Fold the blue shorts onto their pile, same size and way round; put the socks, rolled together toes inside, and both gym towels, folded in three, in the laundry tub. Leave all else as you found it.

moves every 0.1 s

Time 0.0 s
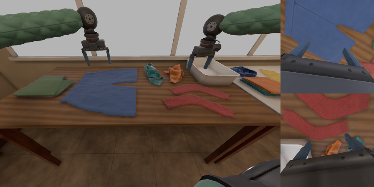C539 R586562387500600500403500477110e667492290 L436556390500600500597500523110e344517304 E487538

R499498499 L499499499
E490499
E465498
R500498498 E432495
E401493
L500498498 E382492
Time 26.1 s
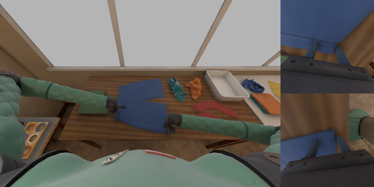C553 R553698308500600502501502400060e671617273 L447698336500600501501501400059e340578322 E500552

hold
hold
L499502497
R500503497498500500492 L499502497499500500492
hold
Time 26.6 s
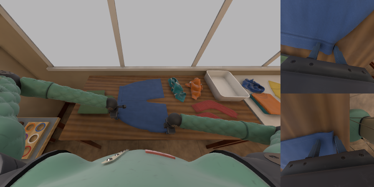C553 R553698308500600502501502400045e671617273 L447698336500600501501501400044e340578321 E500552

R500503497499500500492 L500502497499500500492
hold
R500503497498500500491 L499502497498500500492
L499502497
R500503498499500500492 L499502497499500500493
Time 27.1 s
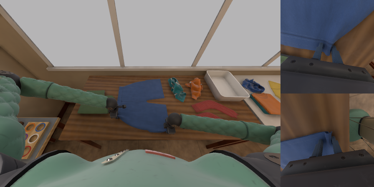C553 R553698308500600501501501400030e671617273 L447698336500600501501501400029e340578321 E500552

hold
R500502497499500499492 L499502497499500500491
hold
R500502499499500500493 L499502498499500501494
hold
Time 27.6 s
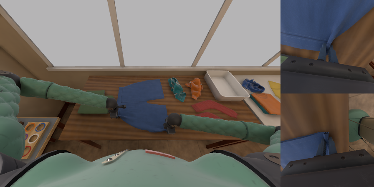C553 R553698308500600501501501400011e671617273 L447698336500600501501501400009e340578321 E500552

R501502499499500500495 L499502498499500500495
R501502499500500500495 L499501498499500500495
R500502499500500500495 L499501499500500500500
R500502499500500499495
R500502499500500499495
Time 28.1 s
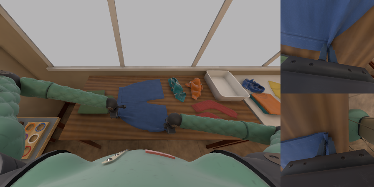C553 R553698307500600501501501400007e671617273 L447698336500600500501500400006e340578321 E500552

hold
hold
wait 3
R501495500499500500500 L499497499
R501487501 L499493500499500500500e503493505
R500478502 L500488501498500500500e502490505
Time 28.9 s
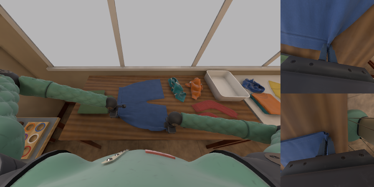C553 R553695308500600500501500400006e672616273 L447696336500600499501499400005e340576321 E500552

R499471503499500500500 L500483501498500500500
R499467505 L499481501498500500500
R500468505499500500500 L499482502498500500500
R500468507499500500500 L499482504498500500500
R500469510 L500482504498500500500
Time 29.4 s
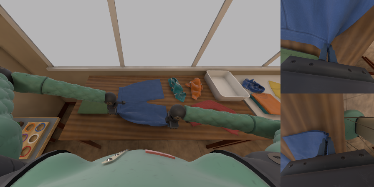C553 R553678311500600498501498400006e673611276 L446687338500600495501495400005e338571321 E500552

R499471512498500500500 L500483505498500500500
R500470513 L500484507498500500500
R500472514 L499485508498500501500
R500472516499500499500e497491518 L499484508498500501500e503489506
R499474517 L500485509498500500500e503488506
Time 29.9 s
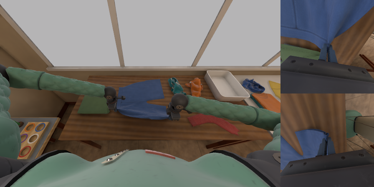C553 R553663319500600496501496400006e673606283 L446679342500600492501492400005e338566322 E500552

R499474519498500500500 L500486510498500500500
R500476520 L499486510498500500500
R500477520499500500500 L499486510498501500500
R499477522499500500500 L499487512498500500500
R499479523 L500488512498500500500
